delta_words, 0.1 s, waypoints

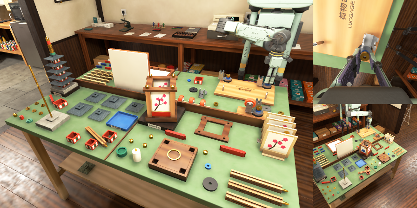R 638 569 1051, -1 100 0, 25 0 97, 23. Base. Camera 642, -3 56 83, 100 5 0

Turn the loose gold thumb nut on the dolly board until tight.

R right 2 up 1 cw 19 tipright 1 close 5 B500500500
